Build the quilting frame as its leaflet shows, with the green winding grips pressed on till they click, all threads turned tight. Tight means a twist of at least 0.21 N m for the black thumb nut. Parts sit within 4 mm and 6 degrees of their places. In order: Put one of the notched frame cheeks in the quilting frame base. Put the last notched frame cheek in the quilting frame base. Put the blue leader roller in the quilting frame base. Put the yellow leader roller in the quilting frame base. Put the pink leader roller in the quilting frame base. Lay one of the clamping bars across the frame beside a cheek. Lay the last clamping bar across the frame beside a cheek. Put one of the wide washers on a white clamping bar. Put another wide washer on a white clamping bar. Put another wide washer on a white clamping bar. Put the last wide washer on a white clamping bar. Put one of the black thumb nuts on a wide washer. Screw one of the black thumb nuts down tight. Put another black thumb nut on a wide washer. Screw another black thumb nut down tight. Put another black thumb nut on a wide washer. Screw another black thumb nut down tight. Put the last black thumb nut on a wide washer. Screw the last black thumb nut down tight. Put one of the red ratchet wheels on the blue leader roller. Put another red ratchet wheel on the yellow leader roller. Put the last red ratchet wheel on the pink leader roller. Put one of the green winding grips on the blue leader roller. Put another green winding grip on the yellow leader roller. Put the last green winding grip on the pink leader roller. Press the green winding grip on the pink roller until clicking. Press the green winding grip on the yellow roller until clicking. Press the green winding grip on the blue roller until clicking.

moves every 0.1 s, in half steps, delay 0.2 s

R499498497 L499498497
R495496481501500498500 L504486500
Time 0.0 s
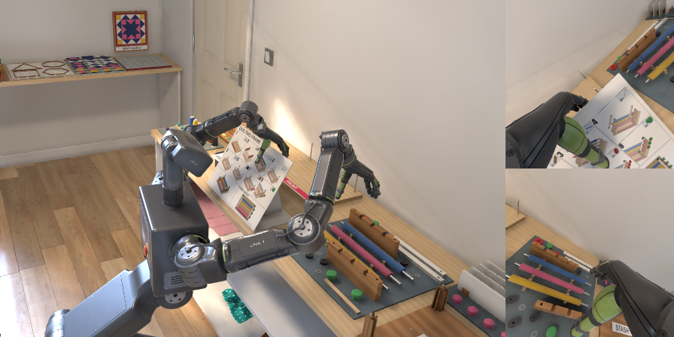C526 R590687601500600500595500532096t515488623i521606624m504606625r487607622l472604602e544685536 L529704695501600500406500467096t515512623i521394624m504394625r487393622l472396602e450697717

R488492453502500494500 L514468502
R482488420505502489500e494506414 L523454503
R477486392505504483500e482504385 L527446503
R472484379507504479500e475516378 L535440511502496501500
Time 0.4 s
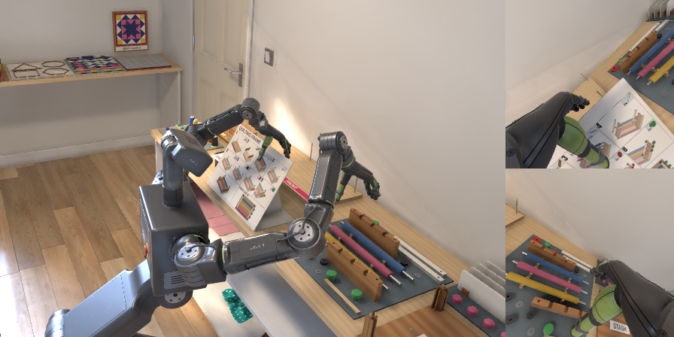C526 R589686592504600502595495531096t515488623i521606624m504606625r487607622l472604602e544686526 L532699696500600499406500467096t515512623i521394624m504394625r487393622l472396602e454695715

R468482377507504475500e469530382 L550432522503492499500
R470484378507506475500 L570446530501488498500
R471484376507506475500 L588472529500484500500
R472484379507504475500 L593510523500482500500
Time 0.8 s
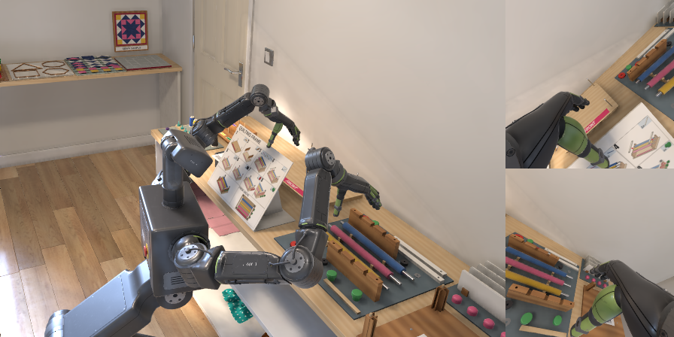C526 R583683566523597506593476527096t515488623i521606624m504606625r487607622l472604602e537691500 L543686700500600500407500462096t515512623i521394624m504394625r487393622l472396602e465686709

R473484381507504479500 L584550513503482499500
R474486399505504485500 L563580506503486499500e528528495
R479488428502502490500 L541592500501490498500e509538510
R487492459501500494500 L520584500
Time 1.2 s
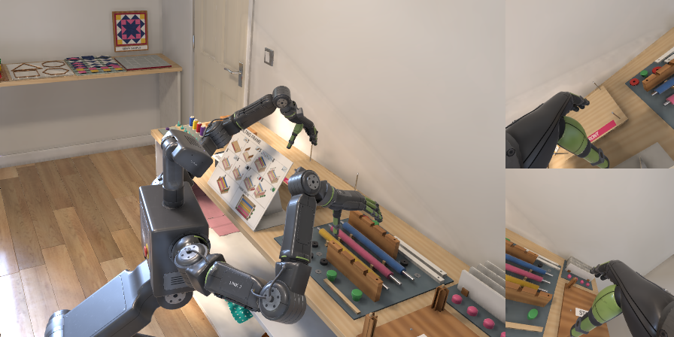C526 R578680541539592510589460522096t515488623i521606624m504606625r487607622l472604602e524700479 L561695703499600500413499451096t515512623i521394624m504394625r487393622l472396602e476687703

R494496484 L506566501500496500500
R498498499 L500538500500498500500
hold
hold
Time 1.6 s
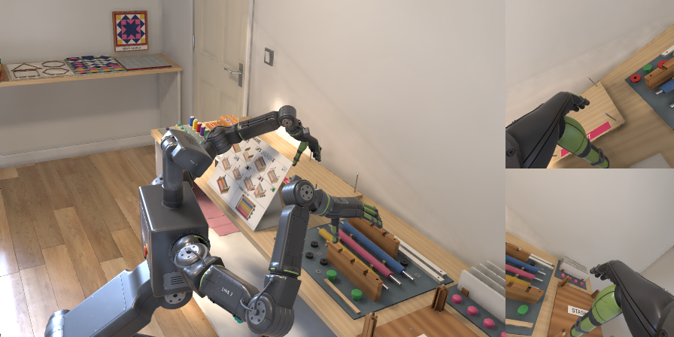C526 R577679536541590510588457522096t515488623i521606624m504606625r487607622l472604602e520702476 L564709703499600500414500449096t515512623i521394624m504394625r487393622l472396602e476694706

L498496499
hold
hold
R496496500
hold
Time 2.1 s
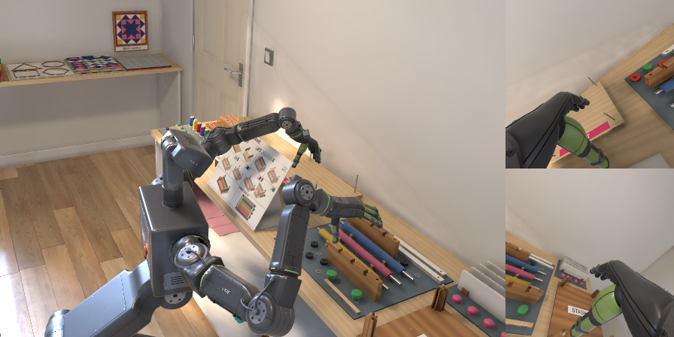C526 R577679536541590510588457522096t515488623i521606624m504606625r487607622l472604602e520701476 L564709703500600500414500449096t515512623i521394624m504394625r487393622l472396602e476694706

hold
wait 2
Lr500503501
Li501500500m501500500r500525500l501510505
Li502500500m502500500r501555484l504540505
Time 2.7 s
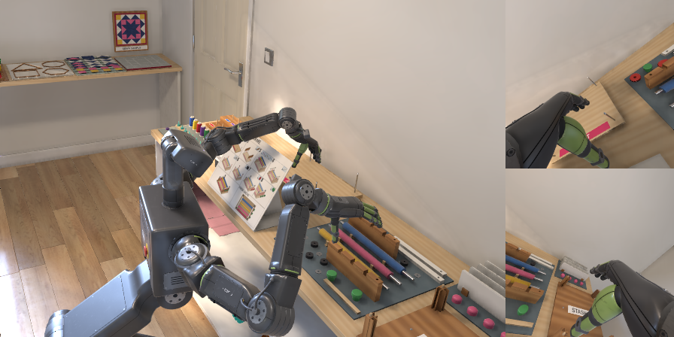C526 R577679536541590510588457522096t515488623i521606624m504606625r487607622l472604602e520701476 L564709703500600500414500449096t515512623i521394624m504394625r487393622l472396602e476694706

Lr502560458l507562484
Li502500500r502539446l506553457
Lr501514461l503526456
Ll500503472
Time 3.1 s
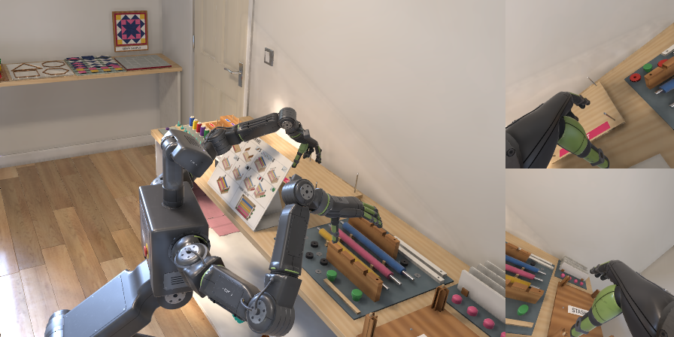C526 R577679536541591510588457522096t515488623i521606624m504606625r487607622l472604602e520701476 L564709703500600500414500449096t515512623i523394624m506394625r489459584l478458589e476694706

Lr501500495l500500492
Ll501500498 B500499500
Ll501500498 B502493499
B505482499
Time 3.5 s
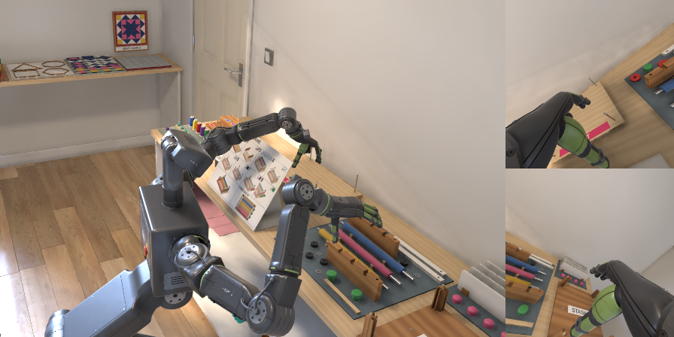C526 R577679536541591510588457522096t515488623i521606624m504606625r487607622l472604602e520701476 L564709703500600500414500449096t515512623i524395624m506394625r490460566l478462562e476694706

B508470498
B511459497
B513450496
B515443496
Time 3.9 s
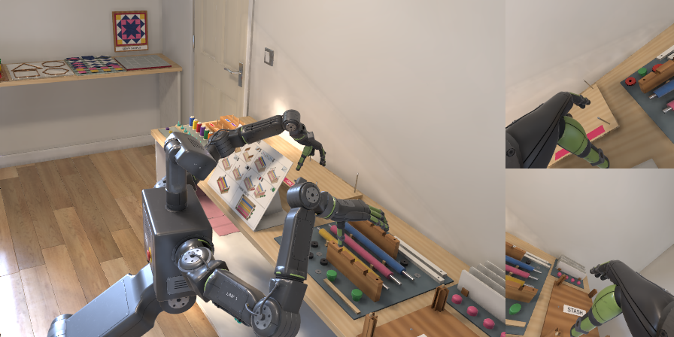C526 R583679525542590510588457521096t515488623i521606624m504606625r487607622l472604602e526702465 L571709693500600500414500449096t515512623i524395624m506394625r491460566l479461560e484694695

B516440495
B516438495
B516439495
B515443496
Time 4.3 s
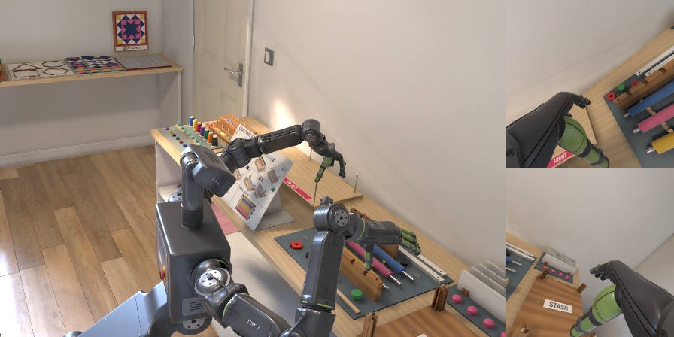C526 R597679501541591509588457520096t515488623i521606624m504606625r487607622l472604602e539701442 L588709668500600500413500450096t515512623i524395624m506394625r491460566l479461560e500694673

B513449496
B511457497
B509467497
B506478498
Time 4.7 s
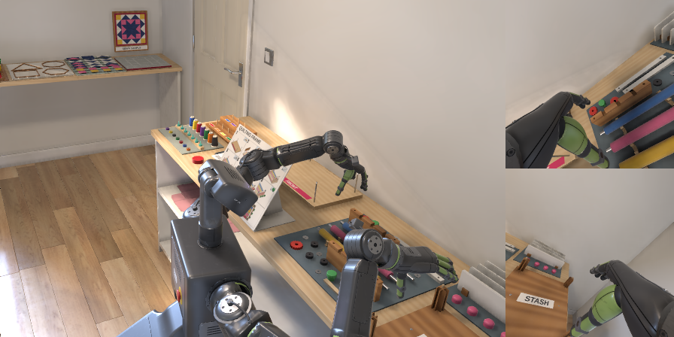C526 R609679478541591509589458519096t515488623i521606624m504606625r487607622l472604602e550701421 L602709646499600501413500451096t515512623i524395624m506394625r491460566l479461560e513694653

B503490499
hold
hold
hold
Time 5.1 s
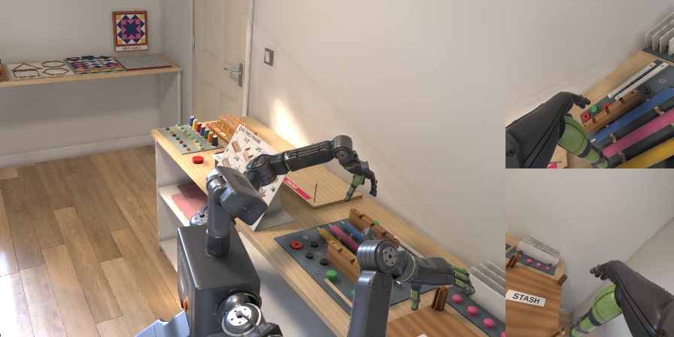C526 R612679473542591509589457519096t515488623i521606624m504606625r487607622l472604602e553701416 L605709641500600500412500452096t515512623i524395624m506394625r491460566l479461560e517694647

hold
hold
hold
hold
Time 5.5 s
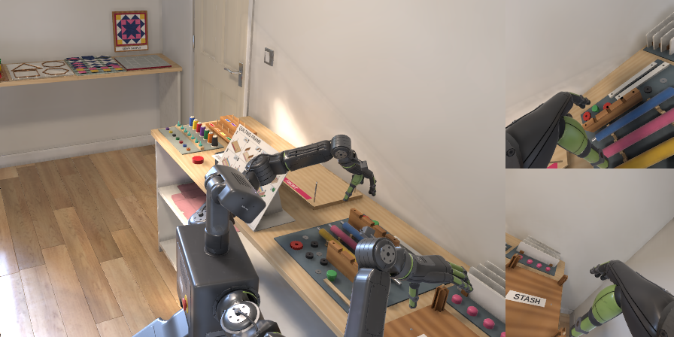C526 R612679474542591509589457519096t515488623i521606624m504606625r487607622l472604602e553701416 L605709641500600500412500452096t515512623i524395624m506394625r491460566l479461560e517694647

hold
L503504503t500491501i500512501m500509500
L510510502t500488501i500515501m500512500
L516518502t500487501i500513500m500512500
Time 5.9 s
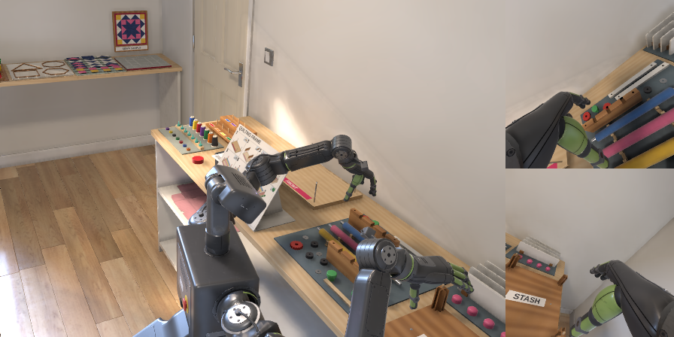C526 R612679474542590509589457519096t515488623i521606624m504606625r487607622l472604602e553701416 L605710642500600500412500452096t515511624i524397625m506395625r491460566l479461560e518694647

L519522505t500488500i500511500m500512500
L521528506t500487500i500512500m500512500
L524532505t500487500i500512500m500512500
L528536505t500488500i500511500m500512500
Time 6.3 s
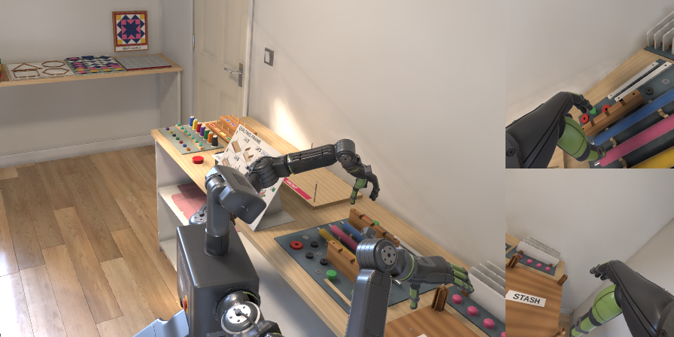C526 R612679474542591509589457519096t515488623i521606624m504606625r487607622l472604602e553701416 L610715643499600500412500452065t515494624i524415626m506412625r491460566l479461560e520696646

L531538508t500491500i500505500m500507500
L533538509t500498500i500503500m500505500
L534536507t500498500m500504500
L531532508t500498500i500503500l500500499
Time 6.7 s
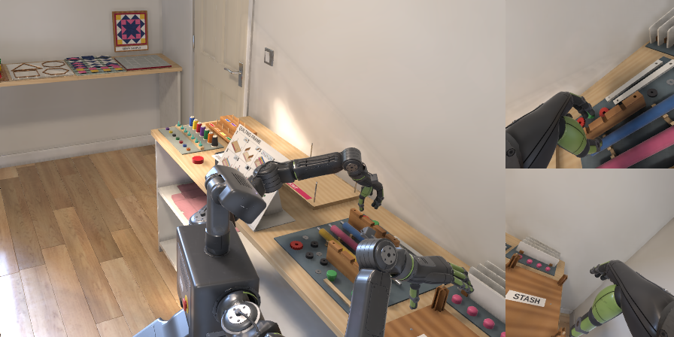C526 R612679474542591509589457519096t515488623i521606624m504606625r487607622l472604602e553701416 L617723644499600500412499452043t515482624i524425625m506423625r491460566l479461560e525700643

L528530507499500497500t501485497i499509498m500507498r500500498l500500498
L519528505t500495499i500503499m500503499r499500500l500500499
L511524504t500502500i500497500m501499500
L506520502r500500501l500500501
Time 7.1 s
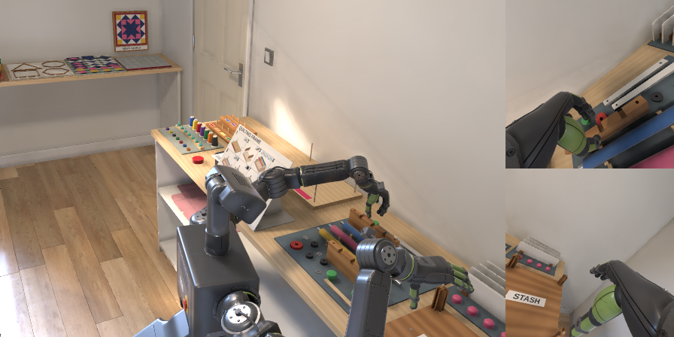C526 R612679474542591509589457519096t515488623i521606624m504606625r487607622l472604602e553701416 L623730645500600500412500452028t516473623i523432624m506429624r490460565l479461559e529703640

L502514501m500497501
hold
L497500501
hold
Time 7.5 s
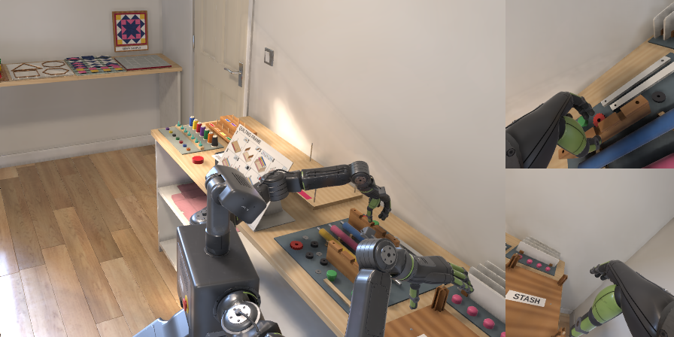C526 R612679474542590509589457519096t515488623i521606624m504606625r487607622l472604602e553701416 L625734645500600500412500452040t515480624i524426625m506426625r490460566l478461560e529705640

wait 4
L496496500
hold
hold
hold
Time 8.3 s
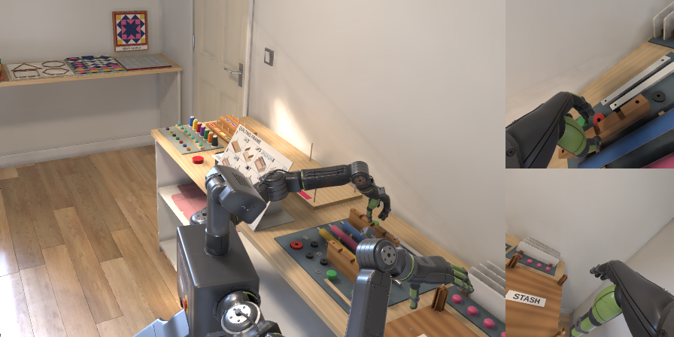C526 R612679474542591509589457519096t515488623i521606624m504606625r487607622l472604602e553701416 L624734646500600500412500452040t515481624i524426625m506426625r490460566l478461560e529705641

L498514506
L498528510500498500500e496508505
L496536509
L497532503
L497530501
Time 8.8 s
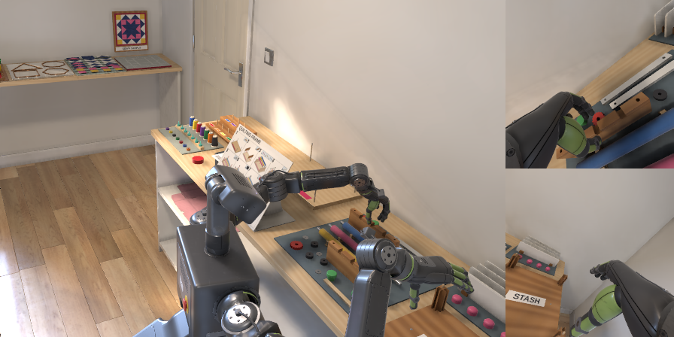C526 R612679474542591509589457519096t515488623i521606624m504606625r487607622l472604602e553701416 L624738647500600500413500451040t515481624i524426625m506426625r490460566l478461560e528707642

L498524499
L498514499
hold
hold
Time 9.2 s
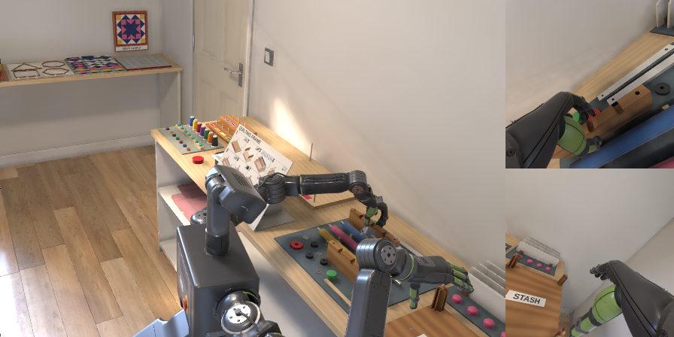C526 R612679474542591509589457519096t515488623i521606624m504606625r487607622l472604602e553701416 L624744647500600500413500451040t515481624i524426625m506426625r490460566l478461560e528710642

hold
Lt500495500i500504500m500505500
hold
Li500504500m500505500
Lt500496500i500504500m500505500
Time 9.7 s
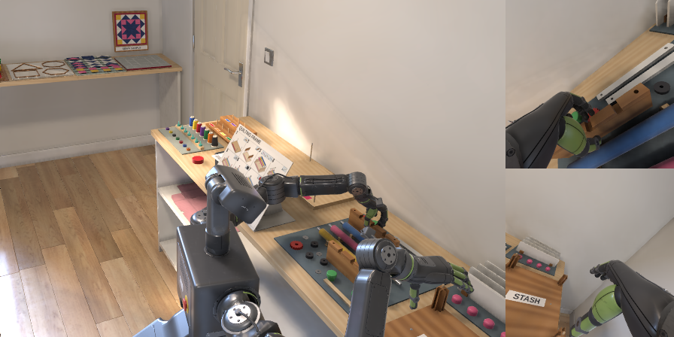C526 R612679474542590509589457519096t515488623i521606624m504606625r487607622l472604602e553701416 L624745647500600500413500451036t515479624i524427625m506428625r490460566l478461560e528710642

Li500504500m500505500
Lt500497500i500504500m500505500
Lt500497500i500504500m500505500
Lt500497500i500504500m500505500
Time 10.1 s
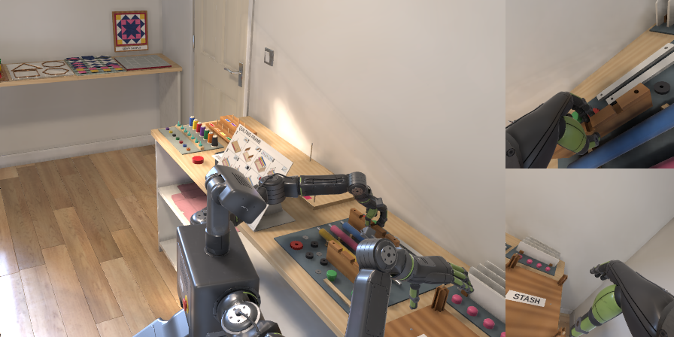C526 R612679474542590509589457519096t515488623i521606624m504606625r487607622l472604602e553701416 L624745647500600500413500451025t515474624i524433625m506435625r490460566l478461560e528710642

Lt500496500i500504500m500505500
Lt500496500i500504500m500501500
Lt500501500i500504500
Li500504500m500499499
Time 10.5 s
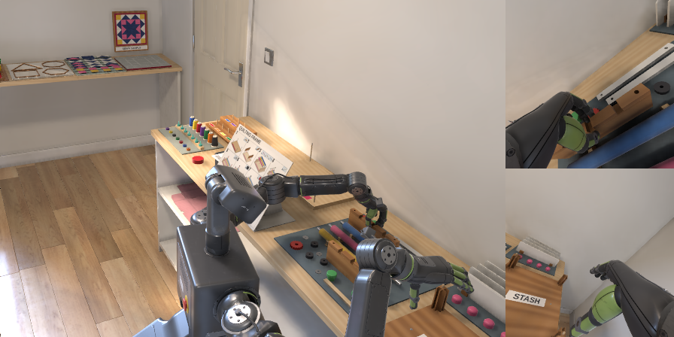C526 R612679474542591509589457519096t515488623i521606624m504606625r487607622l472604602e553701416 L624745647500600500413500451019t515471624i524437625m506439626r490460566l478461560e528710642

Lt500497499i500501500m500503499
Lt500491498i499501499m500505498r500500499l500499499
Lt501486497i499503499m500507498r500500497l501500497
Li499504498l501499497
Lr500500497
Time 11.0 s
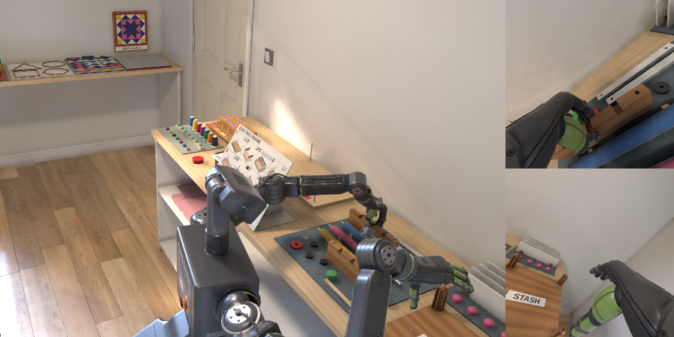C526 R612679474542591509589457519096t515488623i521606624m504606625r487607622l472604602e553701416 L624745647500600500413500451017t515471624i523439625m506440625r490460565l478461559e528710642

Lt501489497r500500497l501500498
Ll500500498
Lr500500497l500500498
hold
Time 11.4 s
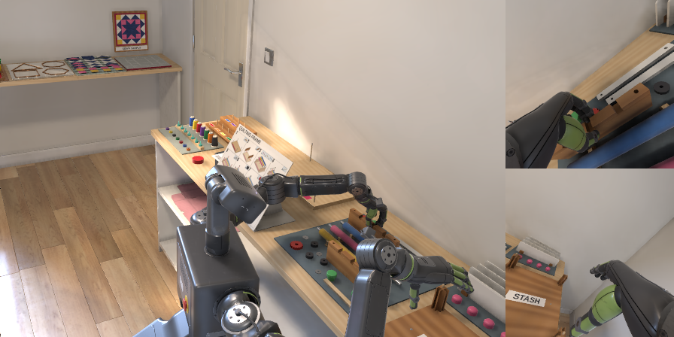C526 R612679474542590509589457519096t515488623i521606624m504606625r487607622l472604602e553701416 L624745647500600500413500451016t516470624i523439625m506439625r491460561l479460555e528710642

L497488501r500500497l500499498
L497472501
L498454499
L498444499t500489497r499499499l500499498
L498436499
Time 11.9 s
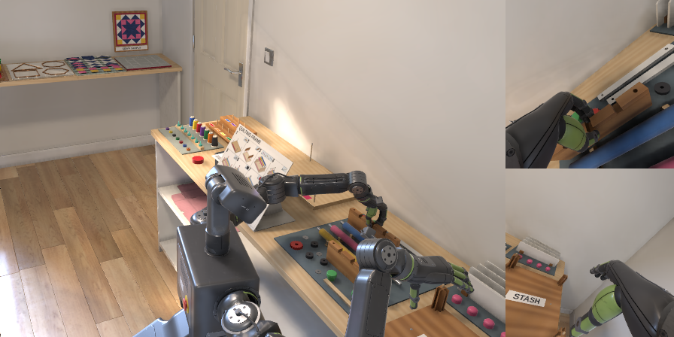C526 R612679474542591509589458519096t515488623i521606624m504606625r487607622l472604602e553701416 L624743647500600500413500451016t516470624i523439625m506439626r491460558l479460553e528709642

L500434500
L498438499r500499499
L498450499502500501500
L497466501
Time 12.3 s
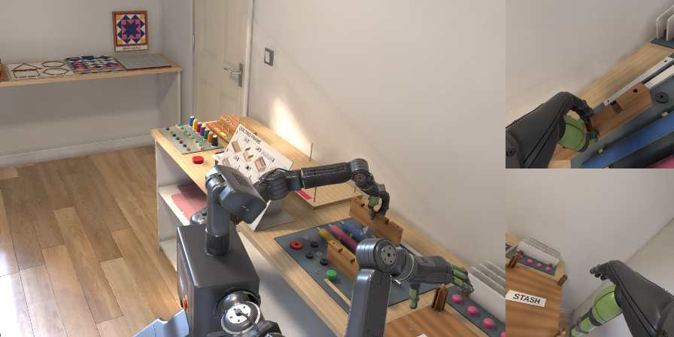C526 R612679474542590509589457519096t515488623i521606624m504606625r487607622l472604602e553701416 L624729647500600500413500451016t516470624i523439625m506439626r490459557l478459551e530702639

L497482501i500504499m500507497r500498499
hold
hold
Le496494500
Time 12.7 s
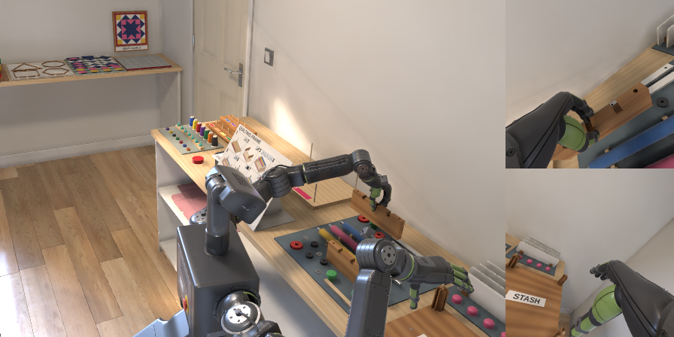C526 R612679474542590509589457519096t515488623i521606624m504606625r487607622l472604602e553701416 L624723647500600500413500451016t516470624i524439625m507439626r490458556l478459551e531700638

R497492501 L497492501
R497484501e500486500 L497482501e500482500
R497474501e498474499 L498472499e500474500
R497464501e498466499 L498462499e500464500
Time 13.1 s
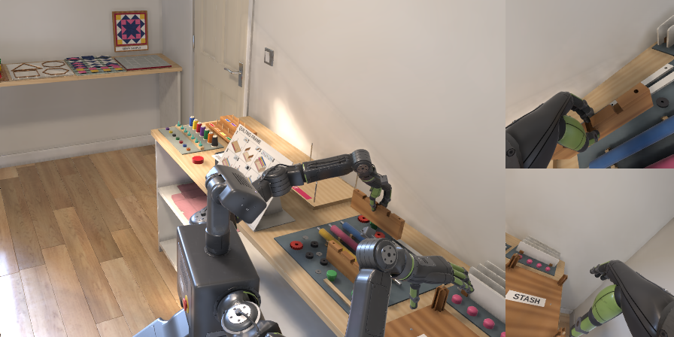C526 R612678474542591509589458519096t515488623i521606624m504606625r487607622l472604602e553700416 L624723647500600501413500451016t516470624i524439625m507439626r490457556l478459551e530698638

R496456499e500460500 L496456500e501460498
R496448499e505454504 L497446501e501454496
R497444501e506452507 L497442501e504452495
R497446501e505452504 L498446499e501452496
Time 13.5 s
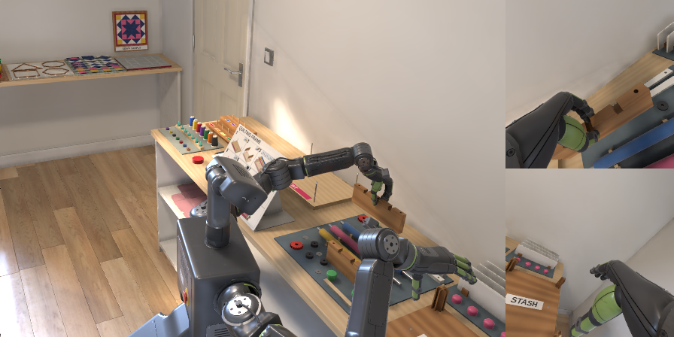C526 R612670473542591509589457519096t515488623i521606624m504606625r487607622l472604602e553691416 L624714647500600500413500451016t516470624i524439625m507439625r490457556l478459551e530689638

R497454501e500456500 L498454499e501456498
R496456500e498458499 L497456501e500458500
R496452500e500456500 L496452500e501456498
R496454500e502458501 L496452500e501458498
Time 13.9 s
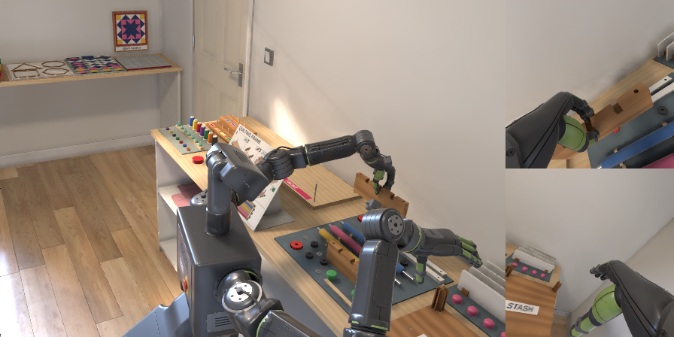C526 R612659474542591509589458519096t515488623i521606624m504606625r487607622l472604602e553681416 L624704647500600500413500451016t516470624i524439625m507439625r490457556l478459551e531679637

R497456501e502458501 L496454499e501458498
R497458501e500458500 L498458499e501458498
R497456501e500458500 L497456501e501458498
R496458500e500460500 L497456501e503460499
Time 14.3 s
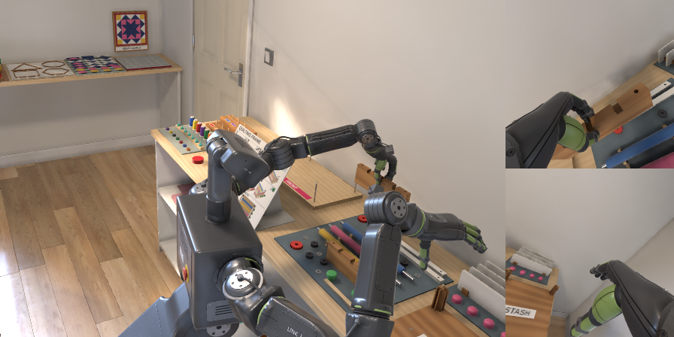C526 R612650474542591509589458519096t515488623i521606624m504606625r487607622l472604602e554672416 L624694647500600500413500451016t516470624i524439625m507439626r490457556l478459551e531669637

R496454500e502458501 L497450501e503456497
R498454499e500456500 L496452500e501454498
R498454499e500458500 L496454500m499508496e501456498
R496458500e502460501 L497458501e503462499
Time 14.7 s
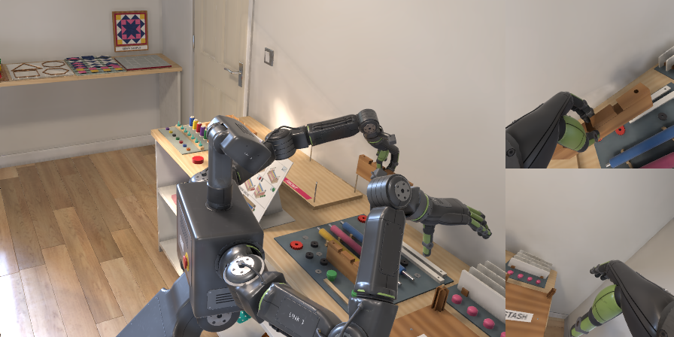C526 R612640474542590509589457519096t515488623i521606624m504606625r487607622l472604602e553663416 L624685647500600500413500451016t516470624i524439625m507439626r490457556l478459551e530660637

R496456500e502458501 L498454499e503458497
R497454501e500456500 L496454499e503456499
R497454501e500456500 L496452499e501454498
R496456500e500458500 L496454500e501456496
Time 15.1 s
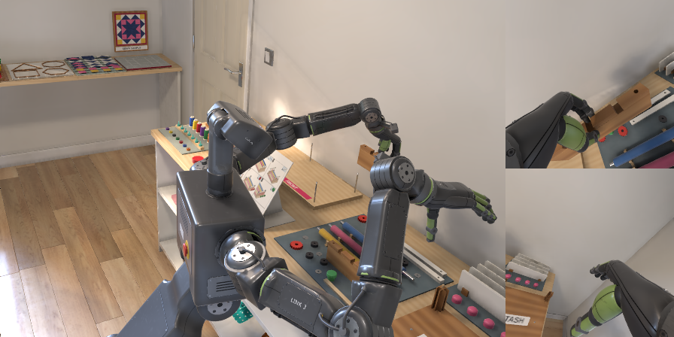C526 R612631473542591509589457519096t515488623i521606624m504606625r487607622l472604602e553653416 L624676647500600500413500451016t516470624i524439625m506440625r490457556l478459551e530651637

R496460500e500462500 L497458501e503462497
R496468500e497466497 L497468501e502466501
R497478501e497474497 L496478500e499476502
L496488500
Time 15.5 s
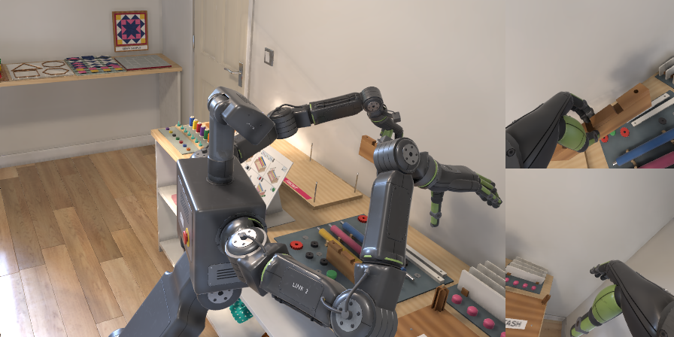C526 R612623474542591509589457519096t515488623i521606624m504606625r487607622l472604602e553645416 L624667647500600500413500451016t516470624i524439625m506440625r490457556l478459551e530642638

hold
hold
R496494500
hold
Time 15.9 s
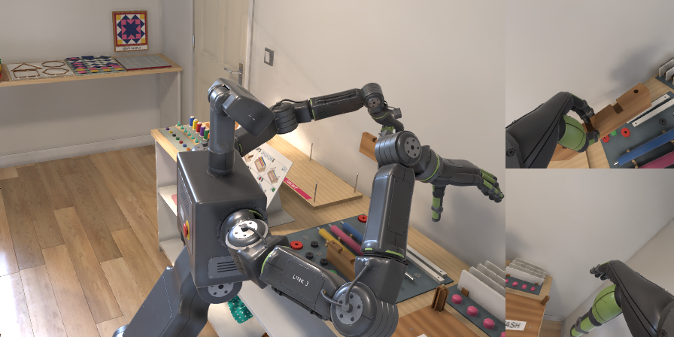C526 R612621474542591509589458519096t515488623i521606624m504606625r487607622l472604602e552644415 L624666647500600500413500451016t516470624i524439625m506440625r490457556l478459551e530641638

hold
B499502499
B497506497
B495511495
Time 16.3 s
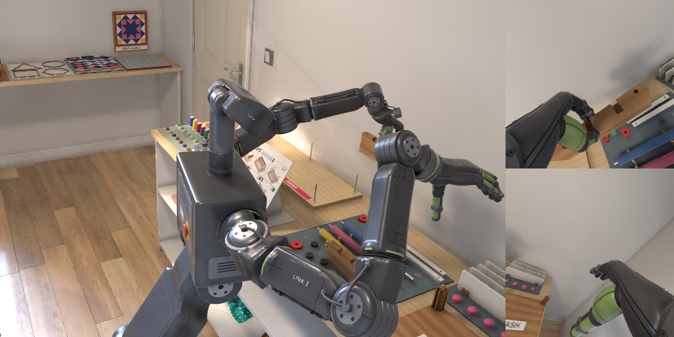C526 R612621474542591509589457519096t515488623i521606624m504606625r487607622l472604602e552643416 L624665647500600500413500451016t516470624i524439625m506440625r490457556l478459551e530641638

B492517493
B490522490
B487527488
B485531486
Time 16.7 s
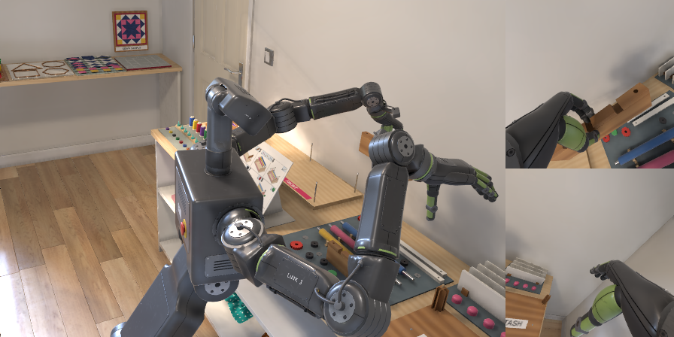C526 R607621475542591508589458517096t515488623i521606624m504606625r487607622l472604602e545643420 L623665649500600501412500453016t516470624i524439625m506440625r490457556l478459551e527641643

B483535484
B482539482
B480544480
B478548478
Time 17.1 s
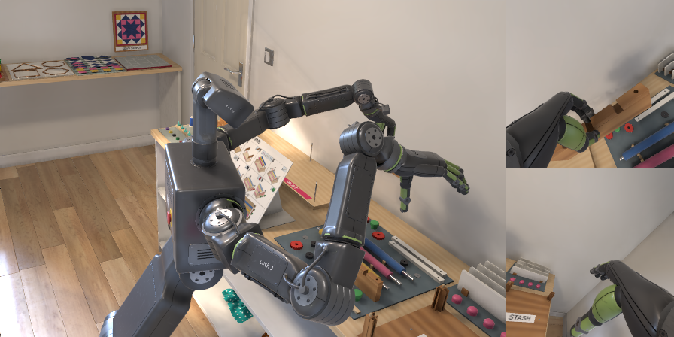C526 R594621482542590506590457513096t515488623i521606624m504606625r487607622l472604602e529643429 L617665654500600501410500457016t516470624i524439625m506440625r490457556l478459551e522641653

B476552477
B475555475
B474558474
B473560473
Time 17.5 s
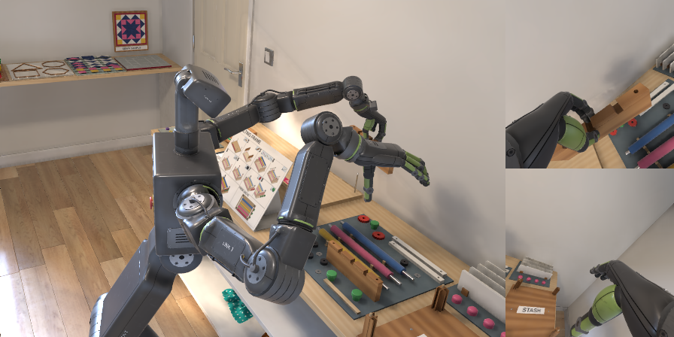C526 R575621492542591503590458507096t515488623i521606624m504606625r487607622l472604602e506643445 L610665662500600501407500463016t516470624i524439625m506440625r490457556l478459551e514641668

B472562472
B471564471
B470566470
B470567470
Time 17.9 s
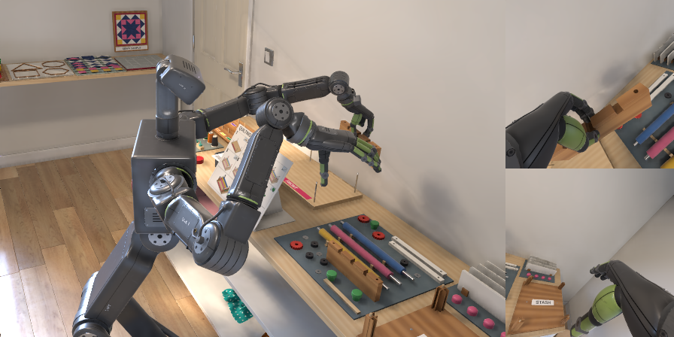C526 R553621507543590500590457500096t515488623i521606624m504606625r487607622l472604602e480643466 L602665673500600501404500471016t516470624i524439625m506440625r490457556l478459551e507641687

B470567470
B470567470
B469567469
B470567469
